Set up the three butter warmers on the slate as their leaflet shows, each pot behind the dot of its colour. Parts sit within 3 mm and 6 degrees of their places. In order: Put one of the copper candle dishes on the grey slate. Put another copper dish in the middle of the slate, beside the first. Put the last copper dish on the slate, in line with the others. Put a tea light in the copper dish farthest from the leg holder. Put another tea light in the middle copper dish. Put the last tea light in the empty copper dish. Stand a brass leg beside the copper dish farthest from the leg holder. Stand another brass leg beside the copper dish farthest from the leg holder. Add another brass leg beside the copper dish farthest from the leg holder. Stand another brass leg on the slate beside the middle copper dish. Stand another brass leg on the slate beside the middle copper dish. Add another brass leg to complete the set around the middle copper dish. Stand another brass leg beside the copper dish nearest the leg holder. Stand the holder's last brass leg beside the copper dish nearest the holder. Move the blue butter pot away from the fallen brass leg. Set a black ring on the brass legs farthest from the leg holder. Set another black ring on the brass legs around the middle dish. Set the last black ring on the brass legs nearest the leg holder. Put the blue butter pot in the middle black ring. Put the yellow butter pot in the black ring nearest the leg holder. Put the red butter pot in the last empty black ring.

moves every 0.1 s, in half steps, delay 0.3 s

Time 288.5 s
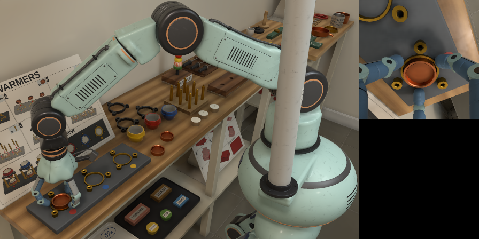C534 R431675414500600500489500401060t500465646i530518646m463521646e500566438

R510458510
R532454534500502500500
R556462561
R570476575
R576486580
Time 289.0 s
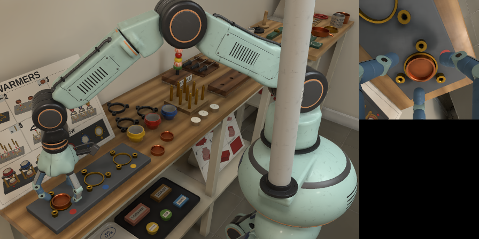C534 R433669416500600500489500401062t500461646i534519646m466520646e502562439

R577492583501500498500
R577492583
R577492583
R578492582
R576492580
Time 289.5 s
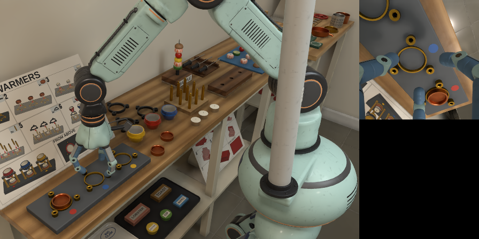C534 R453664436499600500489499401062t500461646i534519646m466519646e514544450

R575492582
R575494582
R575494582
R573500578
R568512571
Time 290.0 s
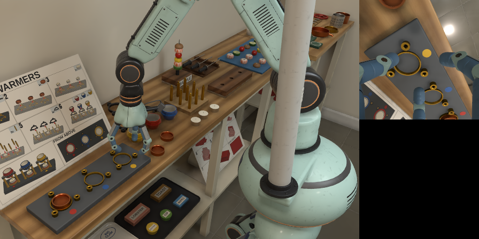C534 R475662458499600499489499401062t500461646i534519646m466519646e526532461

R545532549
R519544524503502500500
R506534508
hold
hold
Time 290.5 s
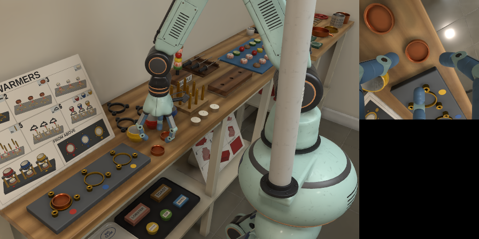C534 R491666475500600499489499401062t500461646i534519646m466519646e534528470

hold
R498522499500508500500
R497542497498516499500
R496550499498512499500
R499544502
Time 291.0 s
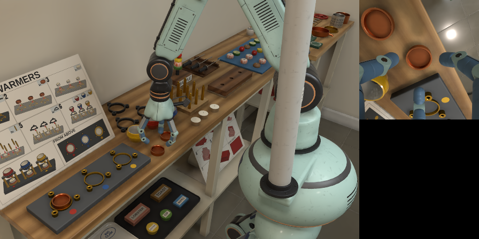C534 R492670476500600500487500401062t500461646i534519646m466519646e531530471

R500526500
hold
hold
hold
Rt500504500i496498500m504498500
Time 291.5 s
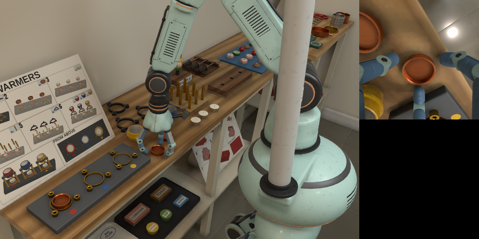C534 R491680476500600500481500402062t500461646i534519646m466519646e523537473

hold
Rt500504500m504498500
Rt500504500i496498500m504498500
Rt500504500m504498500
Rt500504500i497498500m504498500
Rt500504500i497498500m503498500
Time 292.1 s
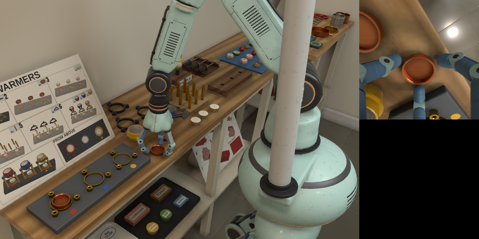C534 R491680475500600500481500402054t500465646i530518646m470518646e523537473

Rt500504500i497498500m503498500
Rt500499500i497498500m499500500
Rt500502499i497498499m503498499
Rt500507498i492495497m509495497
Rt500511496i488493495m514492494
R500496500i487493495
R497474497t500510497
R492448491m512493495
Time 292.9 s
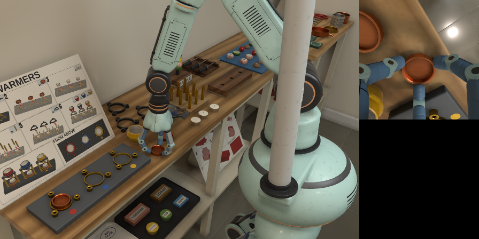C534 R491680475500600500481500402043t500470646i526515646m475515646e523537473

R471436472500498500500
R448442450500496500500
R429462435500496500500
R422482428500496500500
R418492426498496499500
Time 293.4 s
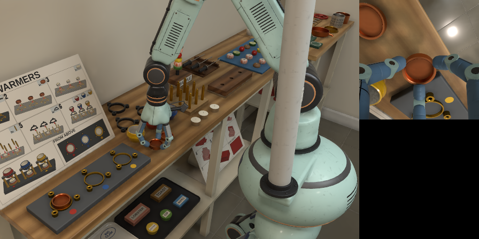C534 R488670473500600500481500402041t500472646i525514646m475514646e529531470

R420494424498496499500
R420494424499496502500
R420494424499496502500
R422502428499496502500
R431514436499496502500
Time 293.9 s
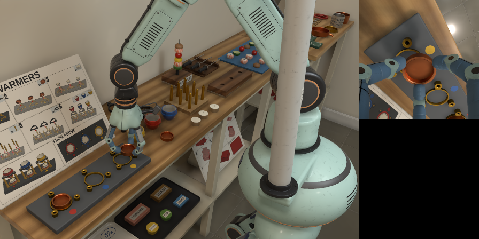C534 R467664454501600500485500401041t500472646i525514646m475514646e522535460

R453532457
R478544480499498502500
R494532495
hold
R500500500
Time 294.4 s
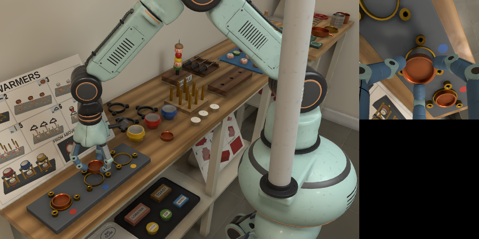C534 R448667437501600500488500401041t500472646i525514646m475514646e511547451

hold
R500502500
R500506500
R500512500
R500518500
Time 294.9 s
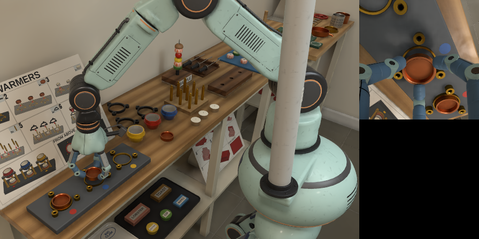C534 R447671436500600500489500401041t500472646i525514646m475514646e509549450

R500518500
R500512500
hold
hold
Rt500505498i493497498m506496498
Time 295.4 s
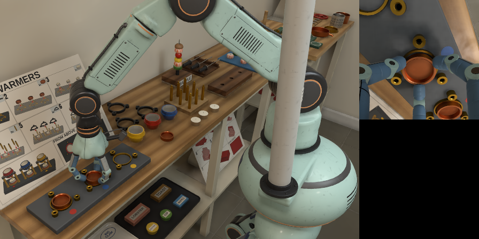C534 R447675436500600500489500401041t500472646i525514646m475514646e507551450

Rt500500499i500499500m501500500
Rt500498500i502501500m498501500
Rt500496500i504502500m497502500
Rt500492500i507505500m492505500
Rt500492500m492504500
Rm495503500
Rm498501501
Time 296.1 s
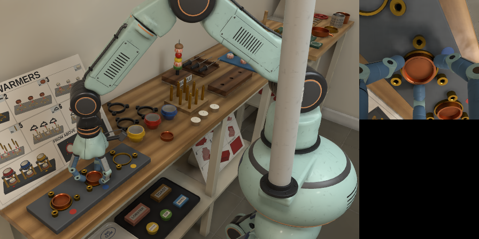C534 R447675436500600500489500401046t500469646i528515646m474515646e507552450

R502488501
R502468504
R515456520
R536456545t500500501
R554468564
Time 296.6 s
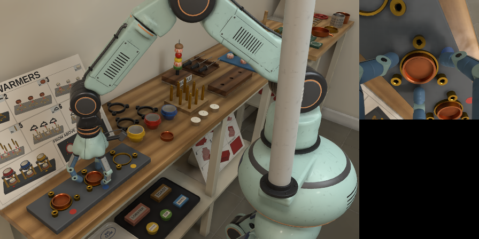C534 R447674436500600500489500401062t500461646i534519646m466520647e508551450

R562482576
R565490581
R566492580
R566492580
R566494580
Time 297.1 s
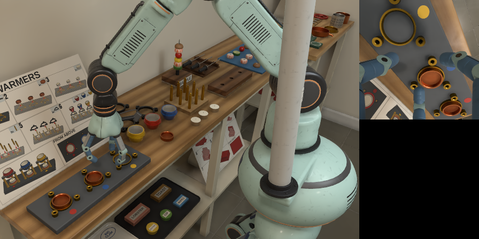C534 R458665449499600499489499401062t500461647i534520646m466519647e517540458

R565494581
R565492581
R566492580
R566492580
R563498577
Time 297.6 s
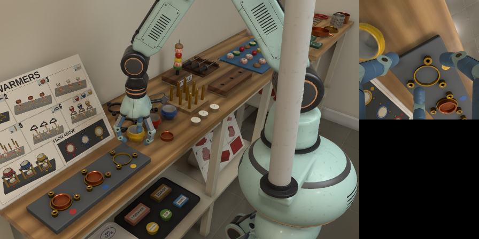C534 R477663471500600499489499401062t500461647i534520646m466519647e529531468

R562508576
R546524558503500500500
R526540531
R510540510
R503520503
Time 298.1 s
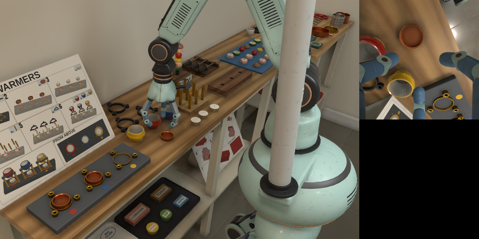C534 R495662492500600499489499401062t500461647i534520646m466519647e539527477

R500504500
hold
hold
R501522498
R503542497
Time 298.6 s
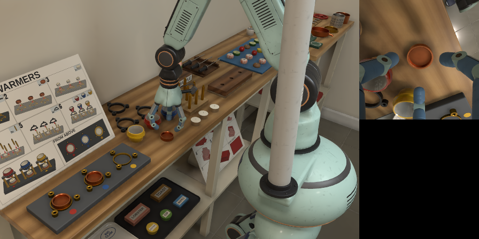C534 R498669496500600500489500401062t500461647i534520646m466519647e535530480

R500550497
R498544499
R500526500
hold
hold
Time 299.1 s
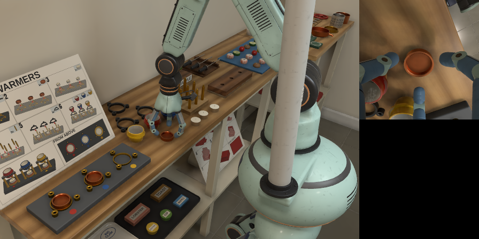C534 R499676496500600500489500401062t500461647i534520646m466519647e530534483

R500500500
Rt500506500i496498501m504497500
hold
Rt500506500i496497500m505497500
Rt500506500i495497500m505498500
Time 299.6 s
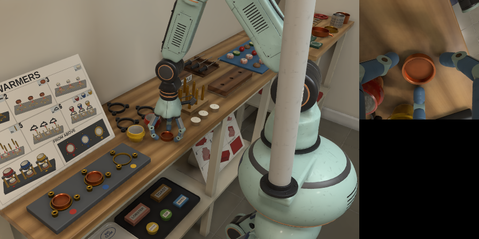C534 R499680496500600500489500401062t500461647i534520646m467519647e527536484

Rt500506500i495497500m505498500
Rt500506500i495497500m505497500
Rt500503500i495497500m505497500
Rt500504498i496498498m504497498
Rt500508497i491495496m509495496
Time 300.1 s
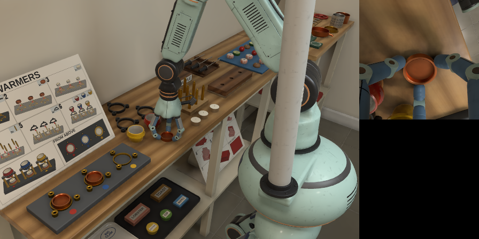C534 R499680496500600500489500401045t500471647i527516647m473516647e527536484

Rt500512495i486492494m514492494
R500496500i485492494m514491494
R498478499
R495456493
R481442476
R463438460m514492494
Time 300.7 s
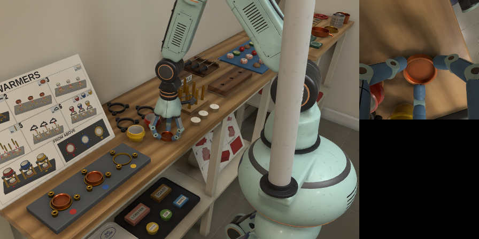C534 R499679496500600500489500401041t500473646i526515646m475515646e528536484

R449456443
R437478431
R433490427
R433492427
R434492429
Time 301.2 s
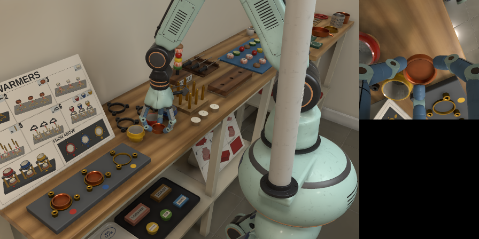C534 R489666486500600501489501401041t500473646i525515646m475515646e534529476

R434494429
R439506432
R447518441
R465532461
R485540483
